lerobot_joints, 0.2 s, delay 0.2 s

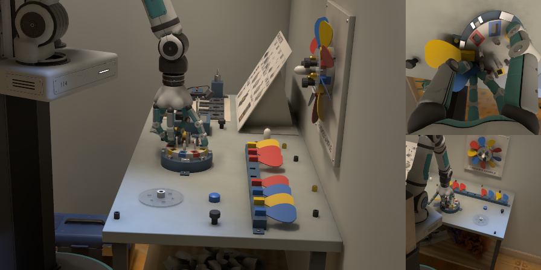R joints -17 21 136 2 22 122, 405 112 65, 1 2 -100, -30 -96 -2, 15, tips 0 -16 147, 89 -29 145, 8 12 147, -9 12 147, -100 -32 140. Torso joints 633. Camera 1183 -1358 614, -40 86 -31, 90 43 3
{"j1.pos": -17.2, "j2.pos": 21.5, "j3.pos": 135.7, "j4.pos": 2.2, "j5.pos": 22.1, "j6.pos": 122.4, "grip.pos": 9, "thumb_x.pos": 0.0, "thumb_y.pos": -16.4, "thumb_z.pos": 147.4, "index_x.pos": 89.3, "index_y.pos": -29.4, "index_z.pos": 144.7, "middle_x.pos": 8.2, "middle_y.pos": 12.4, "middle_z.pos": 146.6, "ring_x.pos": -8.6, "ring_y.pos": 12.1, "ring_z.pos": 146.6, "little_x.pos": -99.8, "little_y.pos": -32.2, "little_z.pos": 140.2, "t1.pos": 633.4}

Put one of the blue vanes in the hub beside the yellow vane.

{"j1.pos": -17.3, "j2.pos": 19.2, "j3.pos": 136.0, "j4.pos": 2.1, "j5.pos": 23.9, "j6.pos": 122.7, "grip.pos": 15, "thumb_x.pos": 0.0, "thumb_y.pos": -21.5, "thumb_z.pos": 146.0, "index_x.pos": 91.3, "index_y.pos": -29.4, "index_z.pos": 143.6, "middle_x.pos": 11.6, "middle_y.pos": 17.2, "middle_z.pos": 145.8, "ring_x.pos": -13.0, "ring_y.pos": 16.9, "ring_z.pos": 146.1, "little_x.pos": -100.3, "little_y.pos": -32.4, "little_z.pos": 139.9, "t1.pos": 633.5}
